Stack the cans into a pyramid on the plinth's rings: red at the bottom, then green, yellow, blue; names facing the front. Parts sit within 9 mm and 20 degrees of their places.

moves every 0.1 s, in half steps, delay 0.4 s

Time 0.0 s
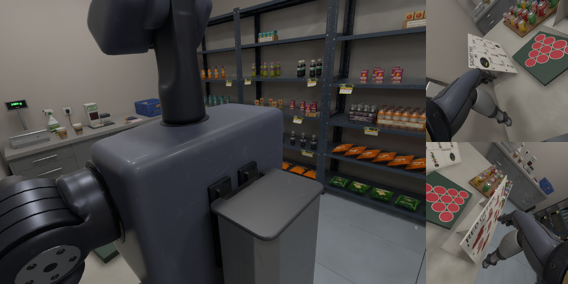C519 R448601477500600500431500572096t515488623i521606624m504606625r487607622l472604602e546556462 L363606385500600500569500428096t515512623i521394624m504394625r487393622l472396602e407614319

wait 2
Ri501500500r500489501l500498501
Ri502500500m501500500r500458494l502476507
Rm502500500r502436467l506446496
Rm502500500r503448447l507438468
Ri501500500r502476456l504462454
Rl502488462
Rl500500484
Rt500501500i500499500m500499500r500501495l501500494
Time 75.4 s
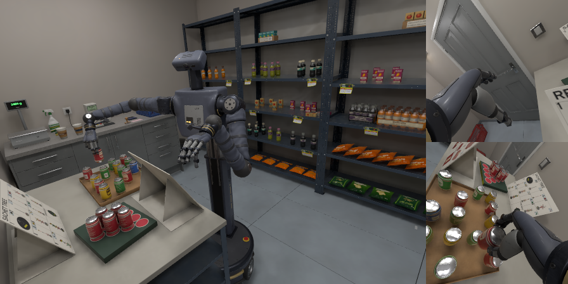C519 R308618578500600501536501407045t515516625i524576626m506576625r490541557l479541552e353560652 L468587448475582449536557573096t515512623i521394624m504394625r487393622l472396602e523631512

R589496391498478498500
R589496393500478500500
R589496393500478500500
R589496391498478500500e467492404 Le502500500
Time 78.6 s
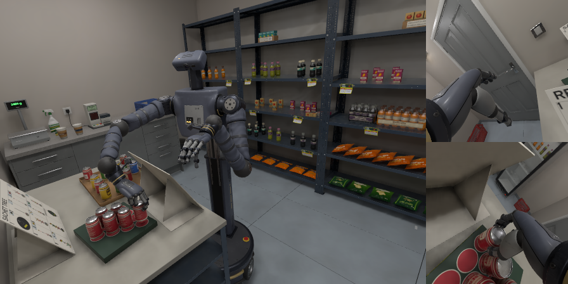C519 R405640460500600500593500464045t515516625i524576626m506576625r490542556l478541551e367572541 L468587448474582449536557573096t515512623i521394624m504394625r487393622l472396602e524630512

R500510498t501514498i499493499m500493499r500501500
R500508500t499500500i500499500m500499500r500500499
Rt500498500i500502500m500501500r500499500
R500504502t500498500i500503500m500503500r500499500
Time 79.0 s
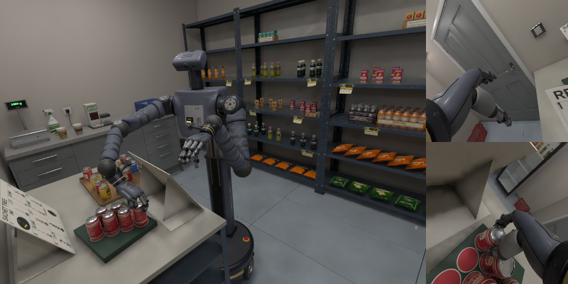C519 R404643460500600500593500464045t515516625i524576626m506576625r490542556l478541551e368574540 L468587448474582449536557573096t515512623i521394624m504394625r487393622l472396602e524630512

Rt501497500i500504500m500504500
Rt501495500i500506500m500506500r500500502l500499501
Rt500497500i500504500r500499503l500498505
Rr500499507l500499504
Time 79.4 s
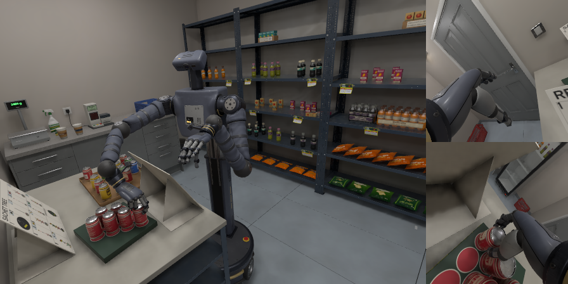C519 R404644460500600500593500464051t515513625i524579626m506578625r490541556l478541551e369575540 L468587448474582449536557573096t515512623i521394624m504394625r487393622l472396602e524630512

R500496500t500499500i500502500m500503500
R498484500l501500502
R498464500r500500502
R498432500r500500502l500500502
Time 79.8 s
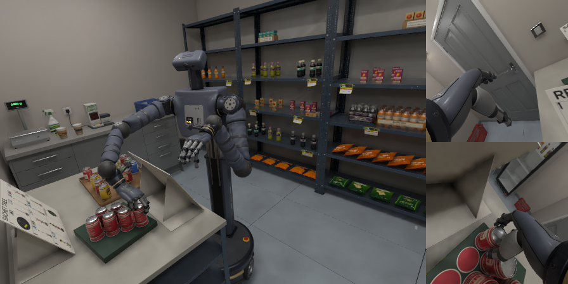C519 R404644460500600500593500464059t515509625i524583626m506583625r490540560l478539555e369575540 L468587448474582449536557573096t515512623i521394624m504394625r487393622l472396602e524630512

R500402500r500500502l500500502e481444508
R500386500500502500500r500500502e482432510
R500384502500508500500l500500502e482430510
R500384502502516502500
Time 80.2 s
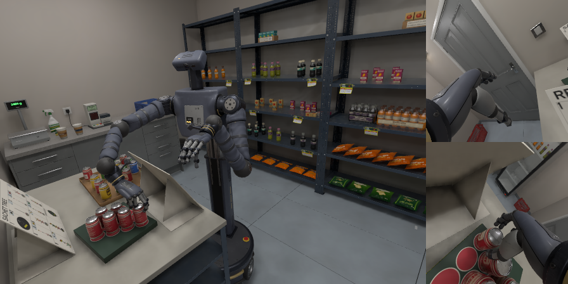C519 R404633459500600500593500464061t515509625i524585626m506585625r490540564l478540557e367571541 L468587448474582449536557573096t515512623i521394624m504394625r487393622l472396602e524630512

R499384504502526502500
R491384518503532504500e475422537
R479392541503536504500e464418556
R463416574503538504500
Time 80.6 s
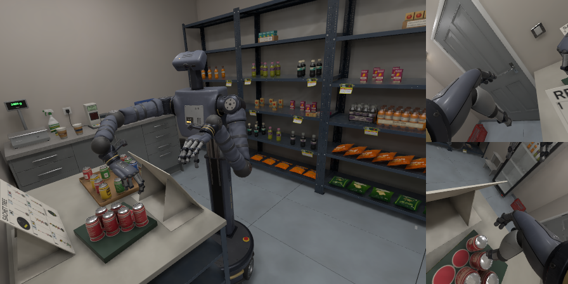C519 R404608460499600501590501456061t515509625i524585626m506585625r490540566l478539559e363556543 L468587448474582449536557573096t515512623i521394624m504394625r487393622l472396602e524630512

R448446602503540504500
R441474615504538501500
R440494620504538501500e448478630
R440500620504538501500e458488632
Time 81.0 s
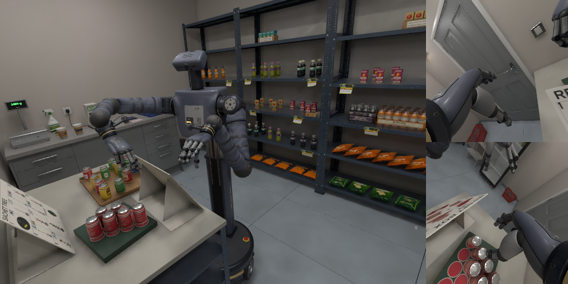C519 R398588471496600503575505433062t515509625i524585626m506585625r490540566l478540559e355540555 L469587448474582449536557574096t515512623i521394624m504394625r487393622l472396602e524630512

R442500619507538503500e467504633
R442500619507538503500e478516629
R442502619507538503500e487528631
R440504620506536501500e495544631
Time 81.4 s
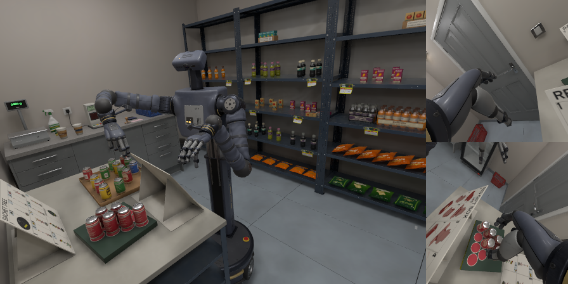C519 R384586497496600506552507415062t515509625i524585626m506585625r490540566l478540559e343535584 L468587448474582449536557573096t515512623i521394624m504394625r487393622l472396602e524630512

R438512620506536501500
R438536620506538501500
R438560620508538500500
R438580620509538502500
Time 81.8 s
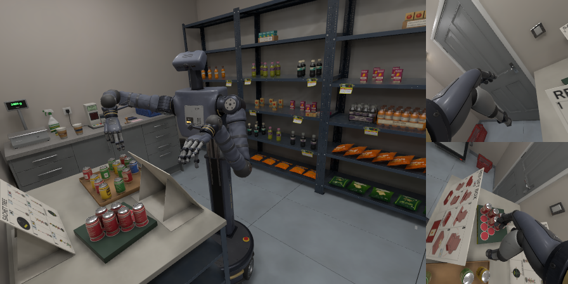C519 R373586520497600509530510405062t515509625i524585626m506585625r490540566l478540559e339542613 L468587448474582449536557573096t515512623i521394624m504394625r487393622l472396602e524631512

R437594618509538502500e568600619
R442600609506538501500e581594604
R451602593506534499500e579568584
R467600563506526501500e557534554
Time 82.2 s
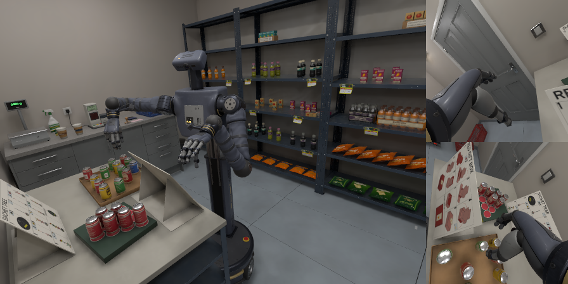C519 R359600549501599513498513401062t515509625i524585626m506585625r490540566l478540559e346562641 L468587448474582449536557573096t515512623i521394624m504394625r487393622l472396602e524630512

R482598534506518501500e532514530
R492594512502510502500e511490512
R496584503e492466502
R500558502e487466494
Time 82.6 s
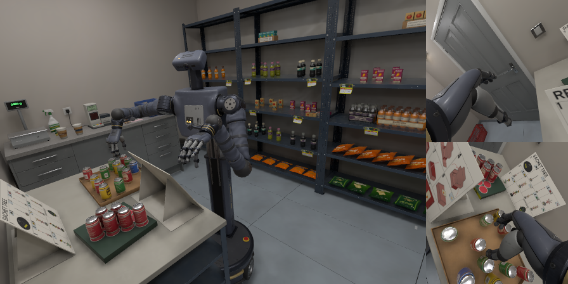C519 R350619565504599516477516404062t515509625i524585626m506585625r490540566l478540559e362577659 L468587448474582449536557573096t515512623i521394624m504394625r487393622l472396602e524631512

R502530500500500500500e489478494
R500510500
hold
hold
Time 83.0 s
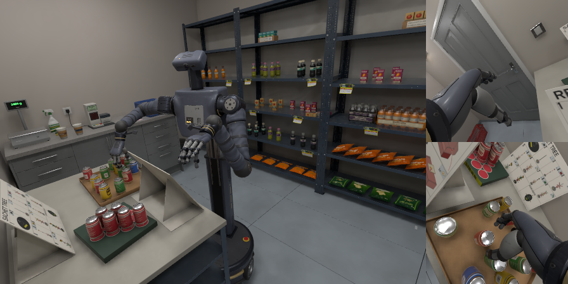C519 R349637567505598517473517405062t515509625i524585626m506585625r490540566l478540559e362572660 L468587448474582449536557573096t515512623i521394624m504394625r487393622l472396602e524630512

R500504500
R500528500e488484488
R500550500m500499500e476466482
R500554500t500505500i500498500m500497500r500500499l501500500e473466477
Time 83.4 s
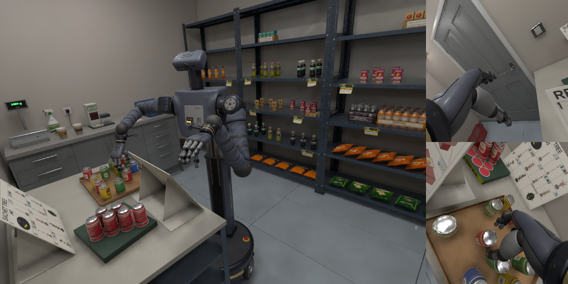C519 R349638567505598517473517405062t515509625i524585626m506585625r490540566l478540559e361571660 L468587448474582449536557573096t515512623i521394624m504394625r487393622l472396602e524630512

R500544500t500503500r499500500e477476476
R500526500t500510500i500489500m500489500e484484483
R500512500t500511500i500489500m500488500r500500501
Rt500506500i500488500m500488500
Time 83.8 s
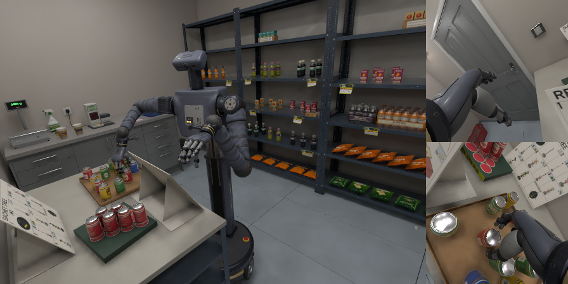C519 R349647567505598517473518405058t515511625i524584626m506584625r490540566l479540559e357566657 L468587448474582449536557573096t515512623i521394624m504394625r487393622l472396602e524631512

Rt500507499i499499499m500499499r500500499
Rt501518497i499496499m500496498r500500497l500500498
Rt502529494i498492498m500492496
R500498500t502526494i499489498m500490497r500500497l501500497
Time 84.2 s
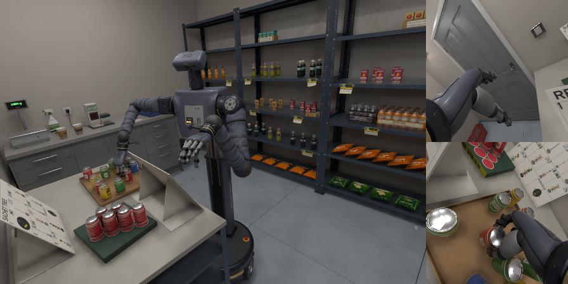C519 R349650567505599517473517405048t515513625i524577626m506576626r490540566l479540559e355564654 L468587448474582449536557573096t515512623i521394624m504394625r487393622l472396602e524631512

R500486500t502527494i499485497m499486496r500500497
R500468500m499485496r500500497l501501498e506488509
R500432500r500500497l500500498e516488519
R502400500r500500497l500500498e526498530
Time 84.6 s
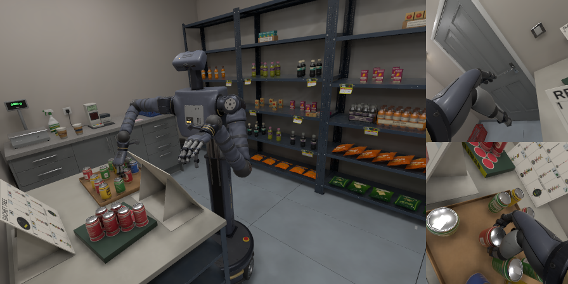C519 R349650567505598517473517405046t515517624i524578626m506578625r490540563l479540557e355564654 L468587448474582449536557573096t515512623i521394624m504394625r487393622l472396602e524631512

R502382498500496500500e526506530
R502380500500488500500r500501497l500501498
R502380498500470500500
R504382489502450500500e485506485
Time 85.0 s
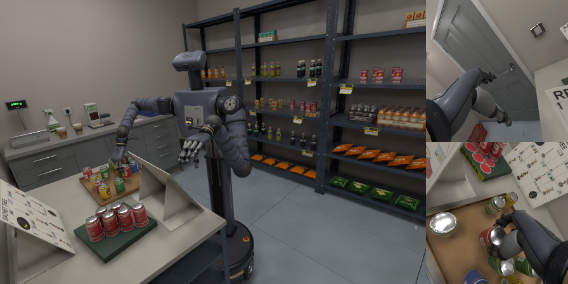C519 R349637567505598517473517405046t515516624i524578625m506577625r490540560l479540554e359562659 L468587448474582449536557573096t515512623i521394624m504394625r487393622l472396602e524631512

R515382462502438500500r500501499l500501498e454498452
R530380433500430498500e428484414
R545380404500428498500
R553382382500428500500r499501499
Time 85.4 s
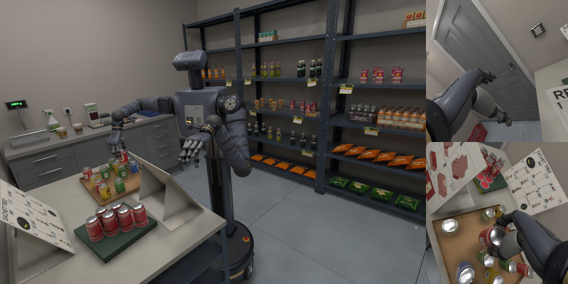C519 R350611566501598517493517402046t515516624i524578625m506577625r490541557l479541552e360563660 L468587448474582449536557573096t515512623i521394624m504394625r487393622l472396602e524630512

R557396373500428500500
R559416374500428500500e457438329
R560450376500430500500e480444333
R560482376500430498500
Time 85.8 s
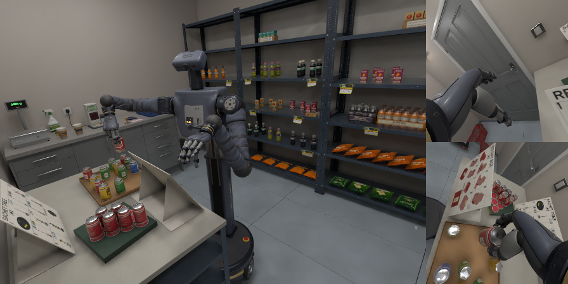C519 R359582544491599515550517415046t515516624i524578625m506577625r490542556l478542551e344557635 L468587448475582449536557573096t515512623i521394624m504394625r487393622l472396602e524631512

R558504377500430498500
R556516377498430500500
R558542377498428500500e545504345
R558568377498428500500e562512347
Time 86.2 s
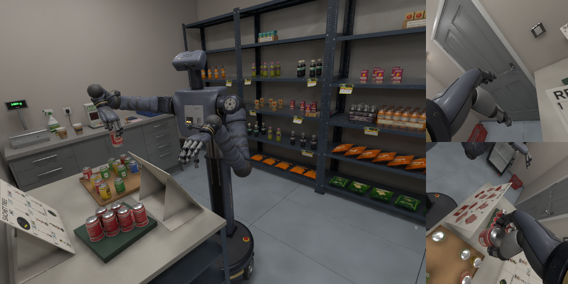C519 R372574517486599509586517452046t515516624i524578625m506577625r490542556l478542551e338546598 L468587448475582449536557573096t515512623i521394624m504394625r487393622l472396602e524630512

R556586379498428500500e579520352
R553596386498428500500e597534357
R543600408500430500500e602542376
R530602435498430500500e594548406
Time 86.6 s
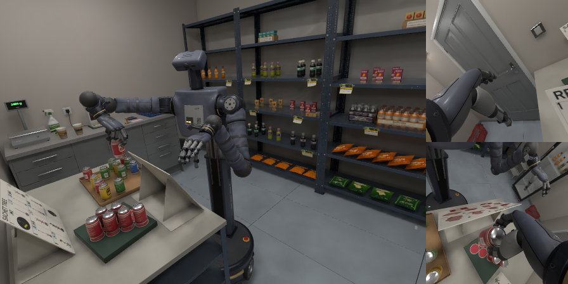C519 R384585490484599500599516503046t515516624i524578625m506577625r490542556l478542551e348546564 L468587448475582449536557573096t515512623i521394624m504394625r487393622l472396602e524631512

R514600467498430500500e574546441
R502598491498432500500e554542461
R496598501498444500500e538542476
R496598503500460500500
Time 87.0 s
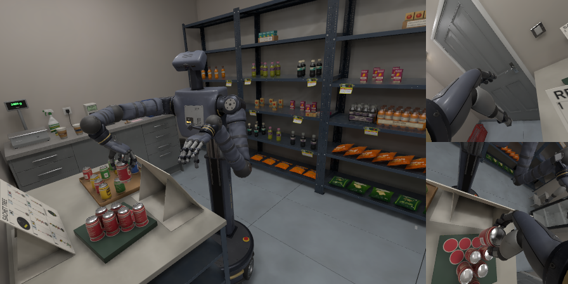C519 R392604472486599493587515547046t515516624i524578625m506577625r490542556l478542551e369555538 L468587448475582449536557574096t515512623i521394624m504394625r487393622l472396602e524630512

R498594502500478500500
R500586500
R500558500
R500532502
